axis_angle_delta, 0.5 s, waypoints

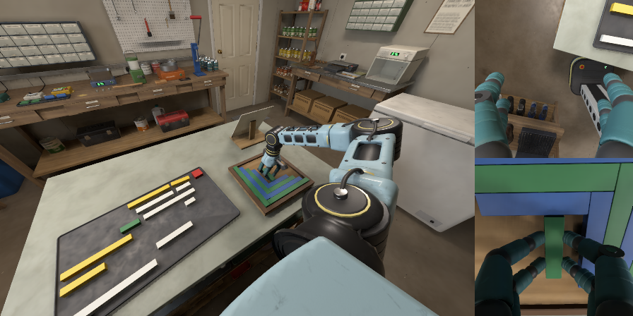R 352 -548 42, 0 0 -100, 26 96 0, 16, tips 19 -16 130, 19 16 131, -19 16 131, -19 -17 130. L 393 410 303, 0 0 -100, 0 -100 0, 112, tips 19 66 131, 19 -66 131, -19 -66 131, -19 66 131. Base. Head -47 42. Camera 110 -62 615, 50 -55 -67, -73 -68 0

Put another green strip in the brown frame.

right position: 0.0 0.1 -0.2; rotation: -0.83 -0.54 -0.14 0.2; gripper: 0.1; thumb: 0.0 1.2 -0.5; index: 0.0 -2.0 -0.9; middle: 0.0 -1.7 -0.8; ring: 0.0 1.8 -0.7
left position: 0.0 0.0 0.0
base: 0.0 0.0 0.0
